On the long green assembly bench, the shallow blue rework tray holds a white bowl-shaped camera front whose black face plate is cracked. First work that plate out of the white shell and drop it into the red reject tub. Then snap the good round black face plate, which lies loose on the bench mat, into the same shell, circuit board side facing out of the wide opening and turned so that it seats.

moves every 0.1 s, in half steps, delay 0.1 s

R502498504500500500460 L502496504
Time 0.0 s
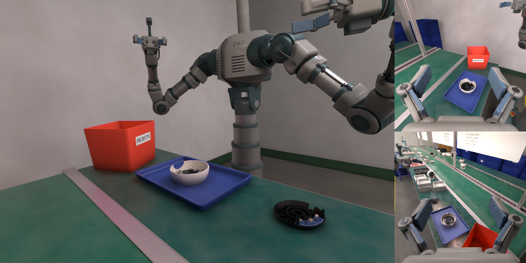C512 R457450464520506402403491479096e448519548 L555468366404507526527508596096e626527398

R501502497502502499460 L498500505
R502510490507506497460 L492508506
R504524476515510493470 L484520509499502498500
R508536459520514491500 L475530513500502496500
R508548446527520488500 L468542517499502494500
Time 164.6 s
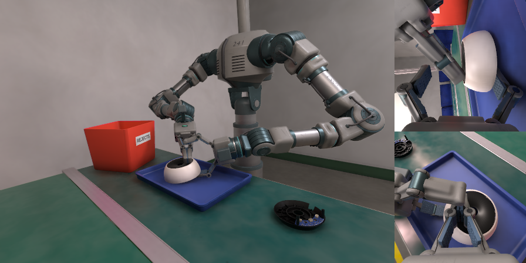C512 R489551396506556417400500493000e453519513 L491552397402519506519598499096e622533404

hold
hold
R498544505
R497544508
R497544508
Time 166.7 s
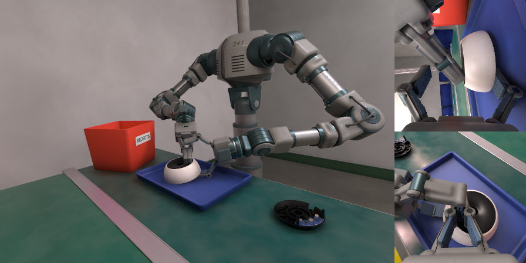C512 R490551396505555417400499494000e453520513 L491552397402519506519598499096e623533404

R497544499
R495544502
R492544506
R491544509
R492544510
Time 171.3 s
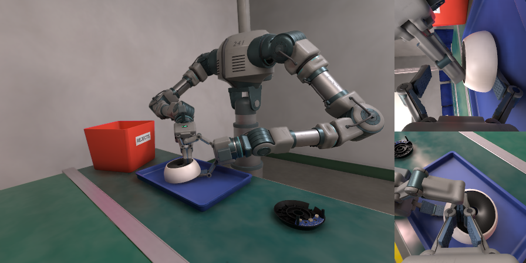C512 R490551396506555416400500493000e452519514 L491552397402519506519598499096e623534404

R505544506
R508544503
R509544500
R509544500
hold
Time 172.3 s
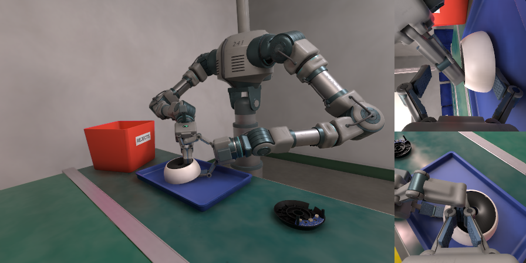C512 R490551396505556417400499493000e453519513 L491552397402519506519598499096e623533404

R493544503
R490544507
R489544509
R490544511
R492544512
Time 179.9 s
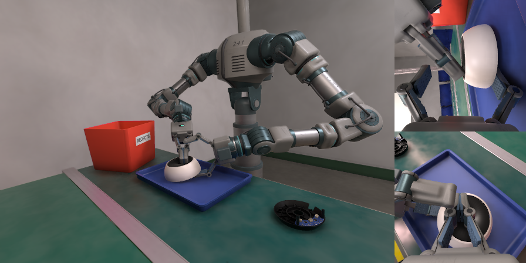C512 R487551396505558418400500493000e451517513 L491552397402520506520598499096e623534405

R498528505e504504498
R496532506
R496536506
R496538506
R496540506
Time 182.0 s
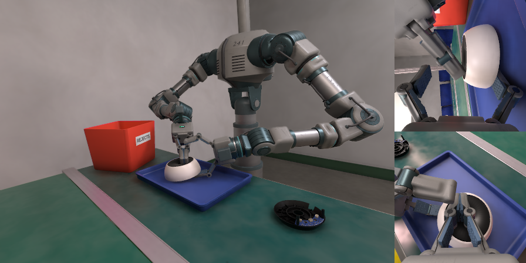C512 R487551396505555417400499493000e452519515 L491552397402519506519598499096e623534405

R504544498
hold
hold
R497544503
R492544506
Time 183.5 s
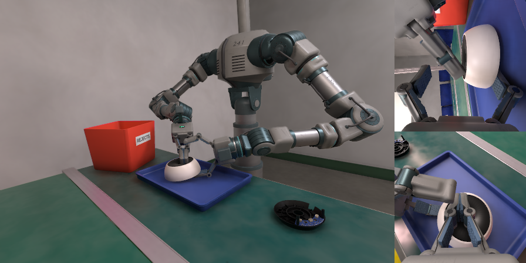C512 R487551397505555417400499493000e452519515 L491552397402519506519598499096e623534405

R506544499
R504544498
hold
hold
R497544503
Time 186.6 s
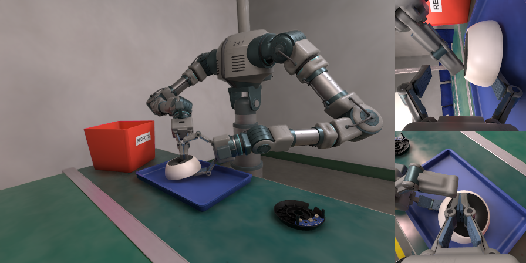C512 R487548401505559419400500494000e449516516 L490550397402520506520598499096e623534406

R507502530
R504508518
R501510508
R499512503
R498514501
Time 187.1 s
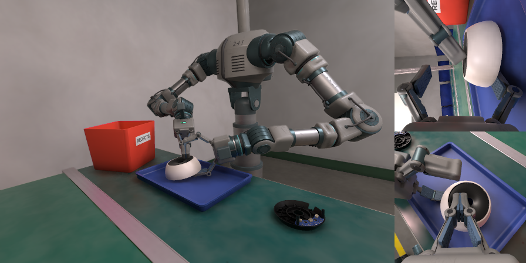C512 R488550405505559419400500494000e450518520 L491551397402520506520598499096e623534406

R498518501
R496522502
R496526500
R493528499
R493530499
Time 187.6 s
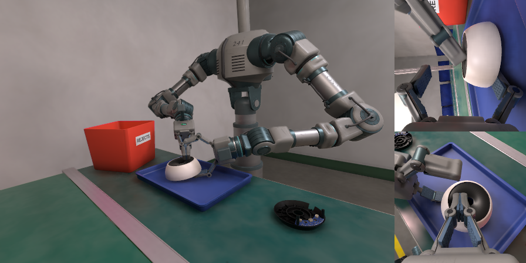C512 R488551404506557418400500493000e450519521 L491552397402520506520598498096e623534405

R493534499
R492538497e503504492
hold
R492540497
hold
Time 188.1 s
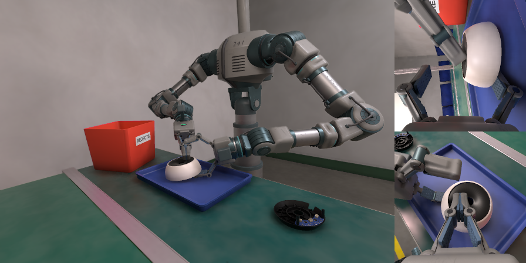C512 R488551404506556417400500493000e450519521 L491552397402520506519598498096e623534404

hold
R488542497
R484542499
R486542502
R486542504
R489542505
R494542505
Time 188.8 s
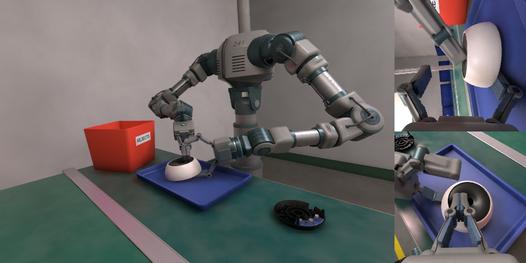C512 R488551405507555417400501492000e450519522 L491552397402519506519598498096e622534404

R497542503
R500542500
R502542495
R503542492
R501542488
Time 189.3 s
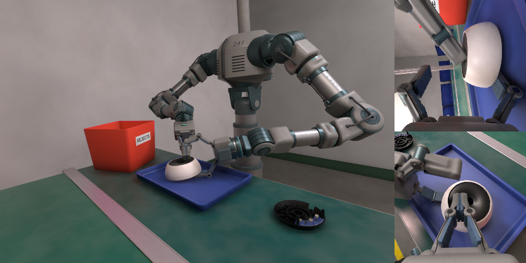C512 R488551405505556417400499493000e450520521 L491552397402519506519598498096e623534404

R500542487
R498542486
R494542487
R492542493
R491542495
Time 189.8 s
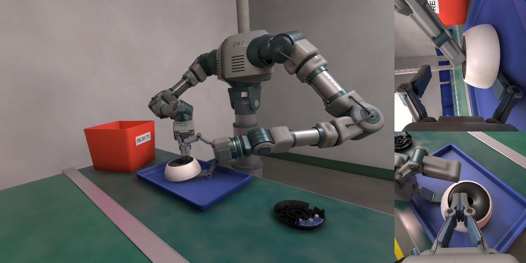C512 R488551404506556417400500493000e450519520 L491552397402520506520598498096e623534404

R491542495
hold
R491542495
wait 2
R488542499
R488542503
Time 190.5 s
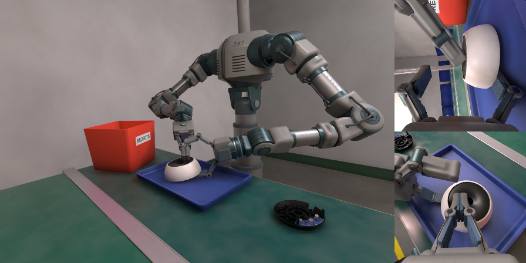C512 R488551404507556417400500492000e450519521 L491552397402520506520598498096e623534404

R488542508
R489542509
R493542510
R495542509
R500542504
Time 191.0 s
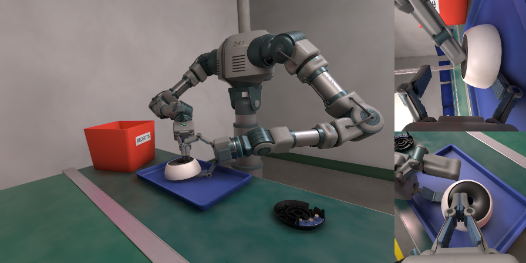C512 R488551404506555417400500492000e450520522 L491552397402519506519598498096e623534405

R503542501
R503542497
R506542493
R505542491
R502542490
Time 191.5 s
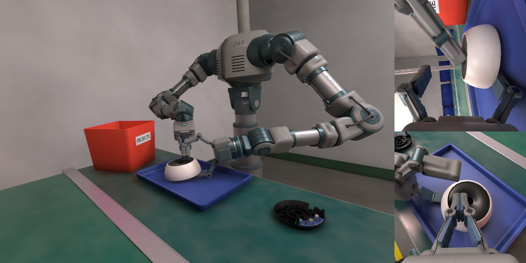C512 R488551404505556417400499493000e451520521 L491552397402519506519598498096e623534404

R500542489e506500484
R496542491
R492542493
R491542495
hold
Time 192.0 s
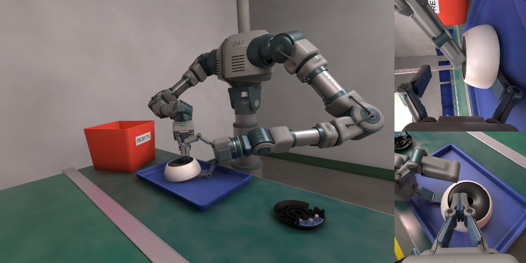C512 R488551404506556417400500493000e450519520 L491552397402520506519598498096e623534404

R492542497
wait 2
R494540496
R494536496
R493534494
R492530493
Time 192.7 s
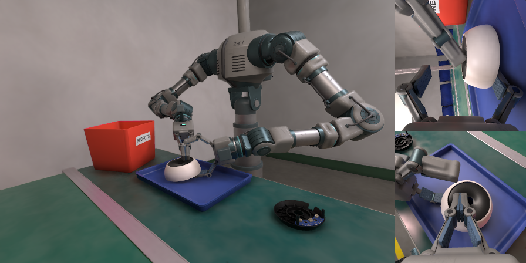C512 R488551404506556418400500492000e450518520 L491552397402520506520598498096e623534404

hold
R493528494
R494530496
R493534494
R493538494
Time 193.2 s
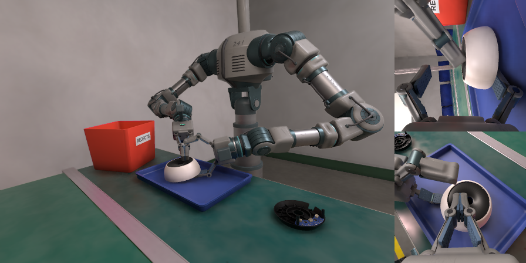C512 R487551403506557418400500493000e450518520 L491552397402520506520598498096e623534404

R494540496
hold
hold
R491538495
R489534494
R487532491
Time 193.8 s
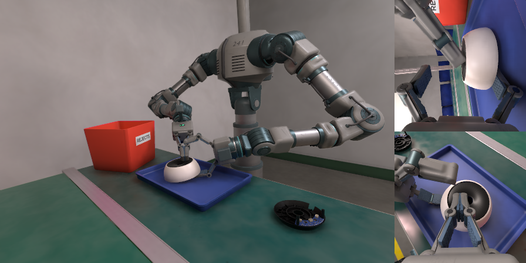C512 R487551403507556418400500492000e450518520 L491552397402520506520598498096e623534404

R487530491
R490526493
R491526495
R490528493
R491530495
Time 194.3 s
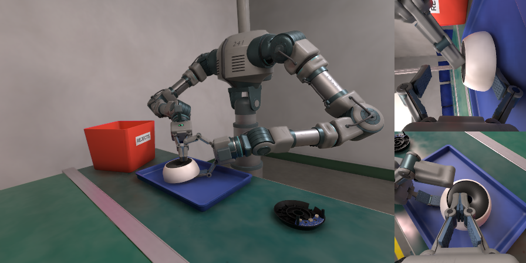C512 R486551401506557418400500493000e450517518 L491552397402520506520598498096e623534404

R492534497
R493536499
hold
hold
R493530499
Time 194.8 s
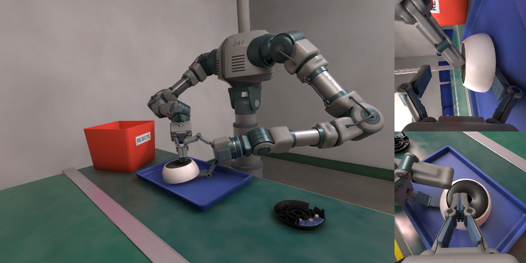C512 R486551401506556418400500493000e450518519 L491552397402520506520598498096e622534404

R496522500
R498512501
R499500503
R501488502e494488492
R500480500503504497500e493484490
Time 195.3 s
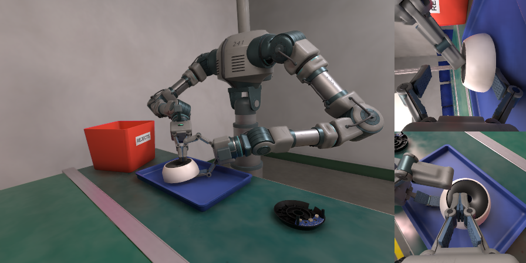C512 R485551401505558419400500494000e449517518 L491551397402520506520598498096e623534405

R495480498504508489500
R488484497506514484500
R482492495510518478500
R480496494511520475500
R480496494511522475500
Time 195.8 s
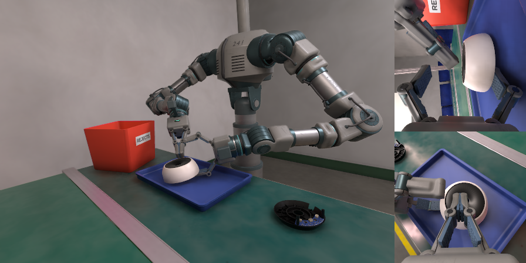C512 R482548400504563422401514506000e449515515 L491551397402520506520598499096e623534406

R480496494511522475500
R480496494511522475500
R480498494511522475500
R484498494509518481500
R489498496505514487500
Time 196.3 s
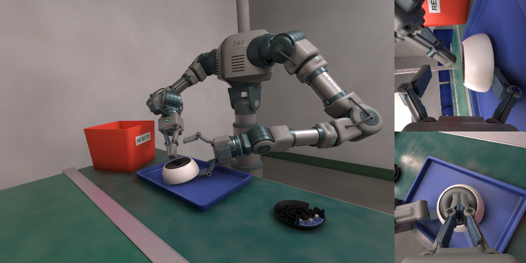C512 R477548397504570428410534528000e451516512 L491551397402520506520598499096e623534406

R496496500
R499496503501502497500
hold
hold
R499502503
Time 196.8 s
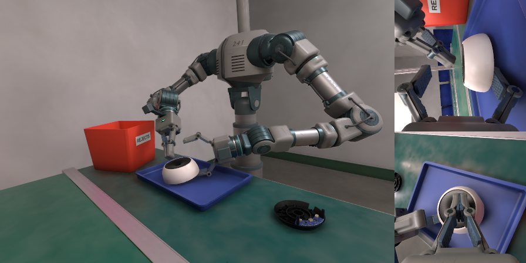C512 R476548396505571430413538532000e451516512 L491551397402520506520598499096e623534406

R496508502
R496512502
R496514502
R498512501
R503508501
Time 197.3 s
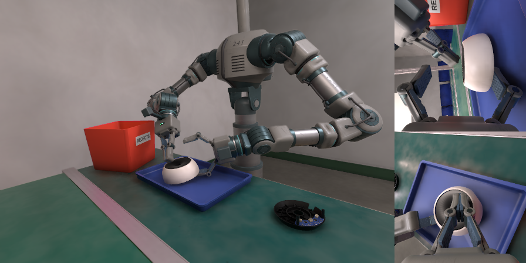C512 R475551396505571430413538532000e452517512 L491551397402520506520598499096e623534406

R505506502
R506504504
R508506503
R508508503
R508508503
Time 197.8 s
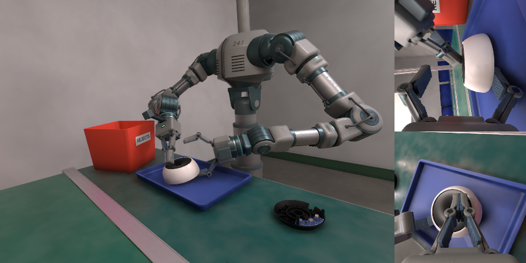C512 R475552396504570429413538532000e452518512 L491551397402520506520598499096e623534406

R508510503
hold
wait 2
R510512502
hold
R512514503
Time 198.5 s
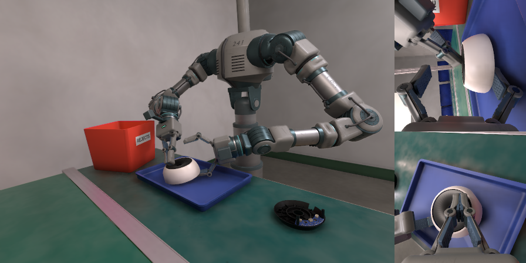C512 R476552396504570429413537532000e453518512 L491551397402521506521598499096e623534406

R512516503
R514518502
hold
hold
hold
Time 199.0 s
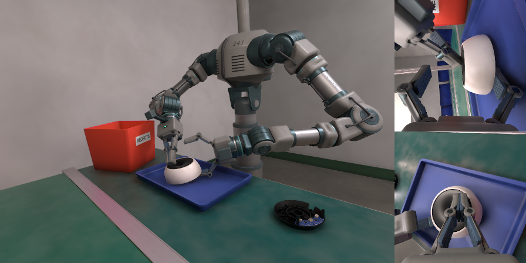C512 R477552396504570428413537532000e453519512 L491552397402521506521598499096e623534406

R510520502
R512524503e504504494
R514528502
R516532501
R518534501
R521536502
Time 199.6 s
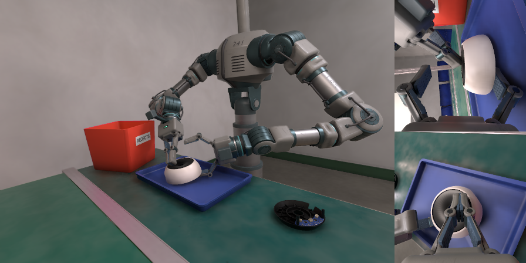C512 R477552396503569428413537532000e453519512 L491552397402521506521598499096e623534405

R521538502
hold
hold
R519534502
R519530502
R521526502
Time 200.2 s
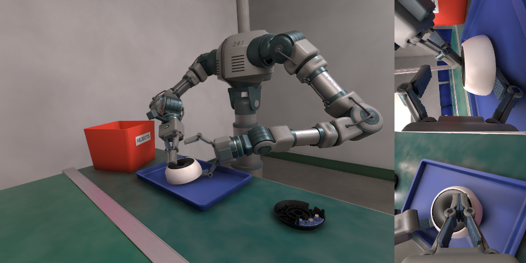C512 R478552396503569427413537532000e453519512 L491552397402521506521598499096e623534406

R519522502
R517520503
R517518503
R517518503
R515516504
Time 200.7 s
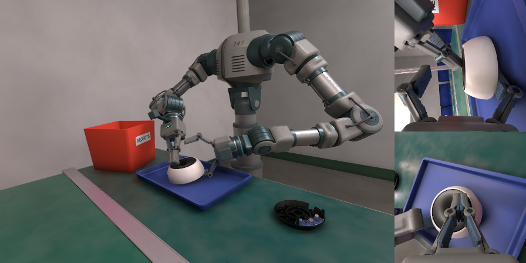C512 R480552396503569428413537532000e454519511 L491552397402521506521598499096e623535406

hold
hold
hold
R512516503503502492500
R514514502503506488500
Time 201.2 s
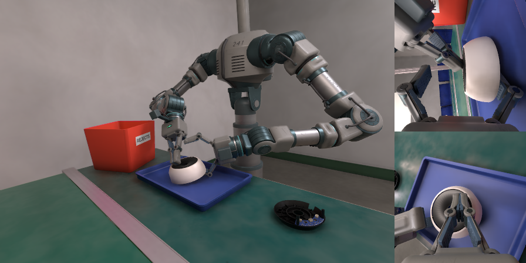C512 R480552396504570428413538532000e454519511 L491551397402521506521598499096e623534406

R516514501504510485500
R514514502504510485500
R514514502503508488500
R514514502505504491500
R514514502504502494500
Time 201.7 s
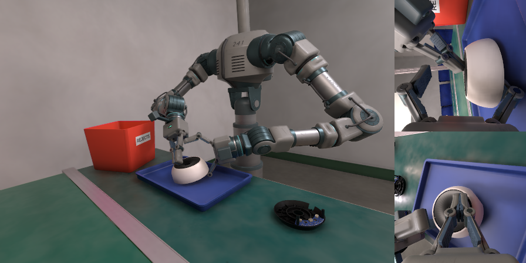C512 R482552396506570428420546539000e456522510 L491551397402520506520598499096e623534405

R512514503
R512514503
hold
hold
R511514506493498499500
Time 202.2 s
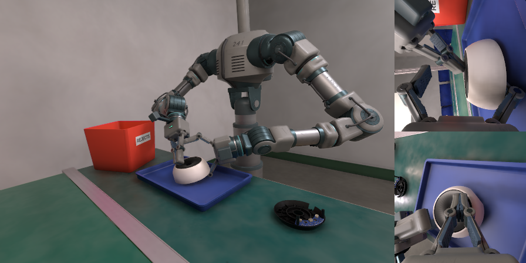C512 R483552396506570429421547540000e456522510 L491551397402521506521598499096e623534405

R511514506484496499500
R512514508479496498500
R512514508479496498500
hold
hold
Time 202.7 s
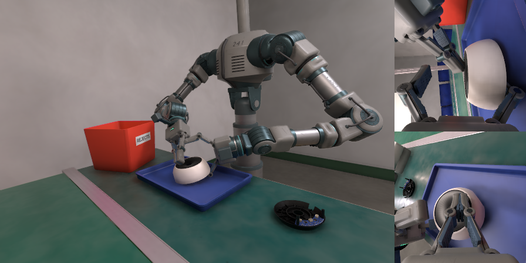C512 R483552396506556418420552529000e458528518 L491551397402521506521598499096e623534406

R511514504
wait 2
R514516502
R517516503
R521518502503498497500
R521518502
R521518503
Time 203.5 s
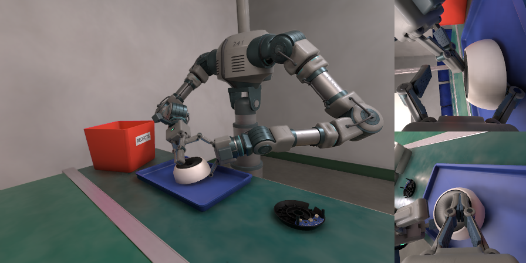C512 R484552396506556418420552530000e459528518 L492552397402521506521598499096e624534406

R521518503
hold
hold
R523520503
R525522502
R529524502
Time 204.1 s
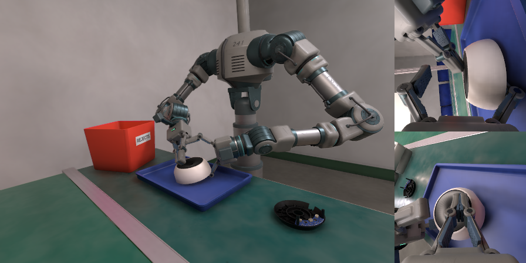C512 R484553396505556417419551530000e459529518 L492552397403522506522598499096e624534406

R529526502
R529528502
R529528502
hold
hold
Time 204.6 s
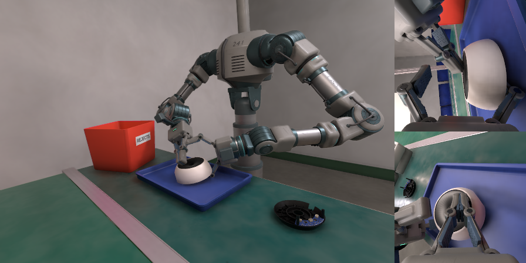C512 R485553396505556417419551530000e460529518 L492552397403522506522598499096e624534406

hold
R528528498
R531528495e507500486
R530528493
R529528491
R528528498
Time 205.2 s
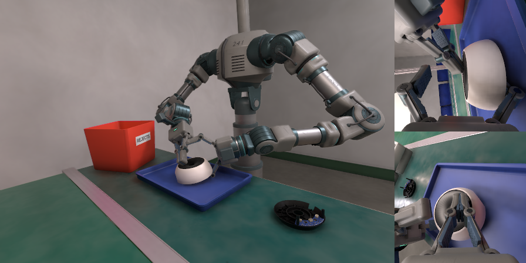C512 R485553396505556417419551530000e460528517 L493552397403522506522597498096e624534406

R527528507
R526528514
R526528519
R526528514
R525528506
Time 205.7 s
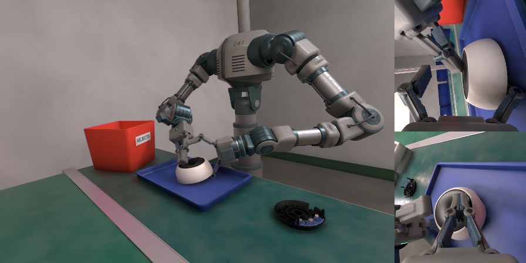C512 R486553397505555417419551529000e460529519 L493553397403522505522597499096e624534406

R522528501
R523528498
hold
hold
R518526501
R512522501
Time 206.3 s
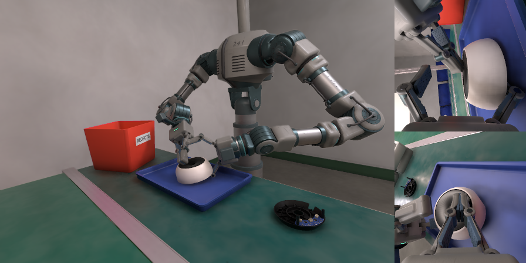C512 R486553397505556417419551529000e460529518 L493552397403523506523597499096e624534406

R505518502
R499514503
R496510502
R496506502
R497504503
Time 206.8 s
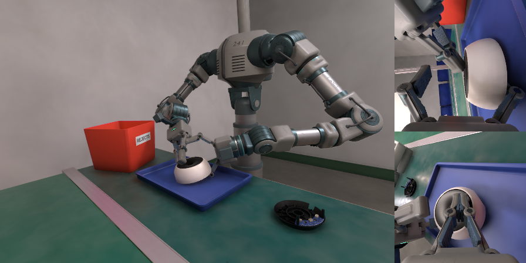C512 R484552397507557418420552529000e458527518 L492551397402521506521598499096e623535406

R499502503
hold
hold
hold
R499504503
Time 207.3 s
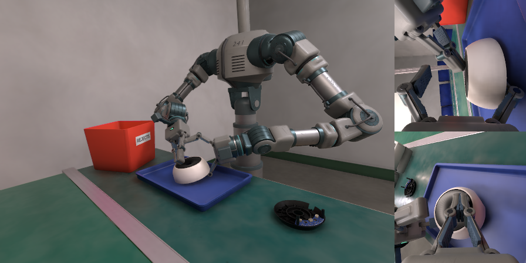C512 R483552397507557418420552529000e458527518 L491551397402521506521598499096e623535406

R495506502
R493506503
R491506504
R488506503
R488506503
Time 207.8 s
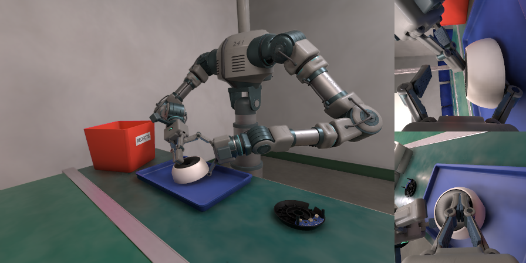C512 R482552397508557418420553529000e457526518 L491551397402520506520598499096e623535406

hold
hold
hold
hold
R499500503
R499496503 L499498503
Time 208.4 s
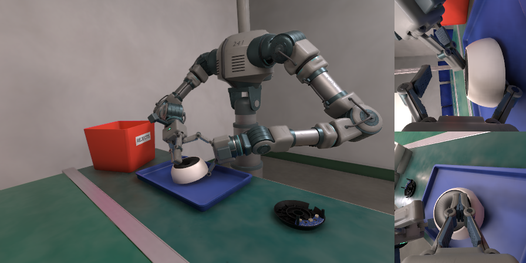C512 R481552397508557418420553529000e456526519 L491551397402520506520598499096e623535406

R499490503502498504500
R498486501506496508500
R495488498511494515500e481468473
R494494496516490521500
R491500495518488525500
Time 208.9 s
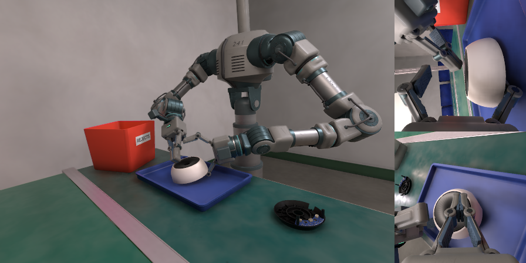C512 R480551396506564423414542529000e453520514 L490551397402520506520598499096e623535406

R489500496518488525500
R489502496516488521500
R492502497515490518500
R496506500509496511500
R501506502
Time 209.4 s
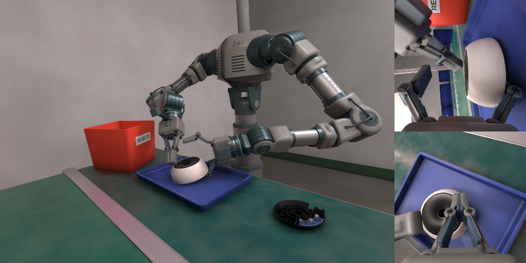C512 R477552394499574433406522525000e452513506 L490551397402520506520598499096e623535406

R502506504
R500506504500500500500
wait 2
R497506503 L499496503
hold
R495506502
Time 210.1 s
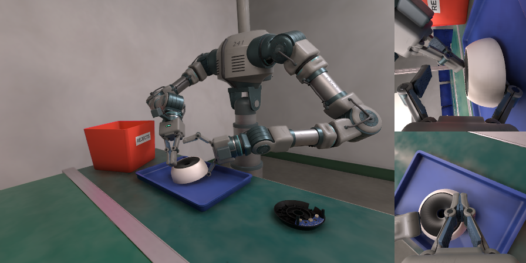C512 R478552394499574433406522525000e452513506 L490551397402520506520598499096e622535406

R492506501 L498498501
R492506501
R495506502 L499498503
hold
R497506503
